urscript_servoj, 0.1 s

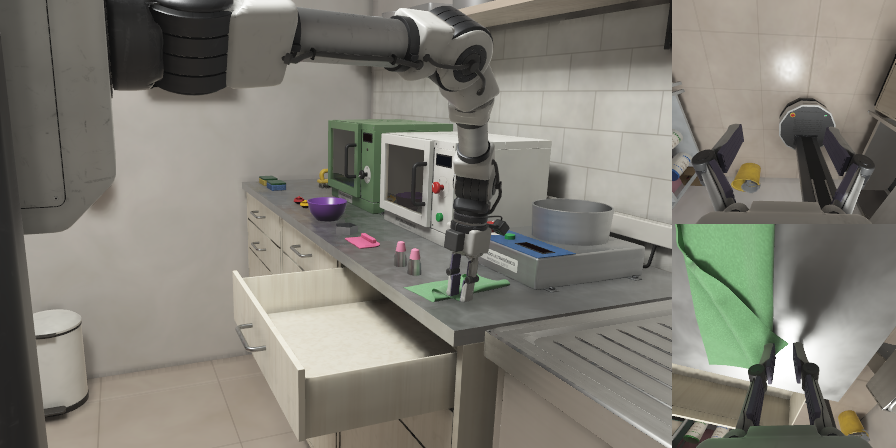R joints 119 80 64 -39 -40 28, 317 -776 904, 8 4 -100, -96 -26 -8, 22. L joints 127 0 100 0 -28 0, 563 247 1061, 0 0 -100, 0 -100 0, 96. Torso joints 826. Camera -584 -172 1276, 91 -35 -22, -35 -94 1
servoj([2.0733, 1.3913, 1.1125, -0.6728, -0.6908, 0.4929]) # right
rq_move(196) # right
servoj([2.2243, 0.0042, 1.7376, -0.0040, -0.4858, 0.0005]) # left
rq_move(0) # left
set_torso([0.826])

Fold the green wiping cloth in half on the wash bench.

servoj([1.9547, 1.3400, 1.0913, -0.4899, -0.6316, 0.3929]) # right
servoj([2.2236, 0.0004, 1.7356, -0.0018, -0.4873, 0.0010]) # left
